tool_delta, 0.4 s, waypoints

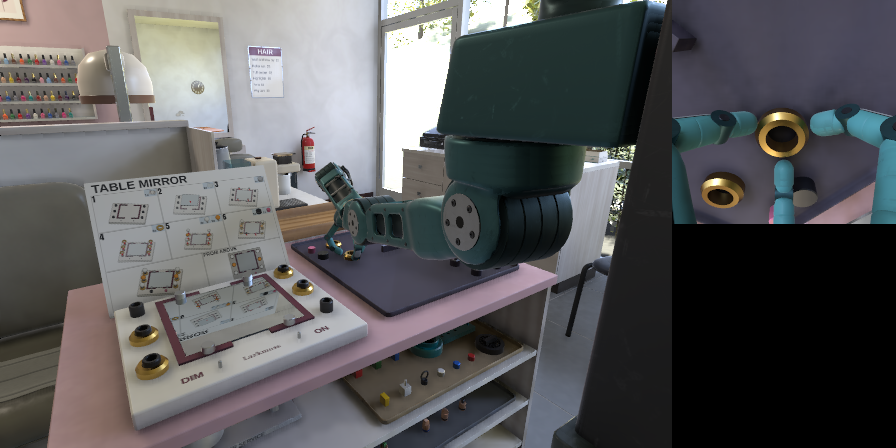R 36 415 1006, 0 100 0, -74 0 -67, 51, tips 0 -34 140, 29 17 139, -29 17 139. Base. Camera 427, -1 30 95, 100 2 0

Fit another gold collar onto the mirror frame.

R500500511501500500489t500504497i493496498m507496498 B500500500
